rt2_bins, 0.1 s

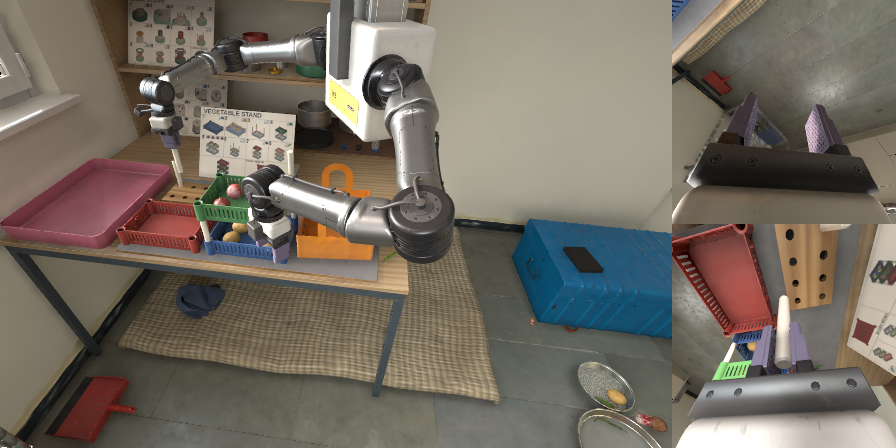R 589 -283 283, 1 -1 -100, -50 -87 0, 17. L 395 310 259, 0 0 -100, -34 94 0, 61. Base. Camera 496 896 813, -32 -70 -63, -92 38 4

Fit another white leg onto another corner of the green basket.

0 119 138 140 128 128 128 231 128 128 128 128 128 128 88 128 128 128
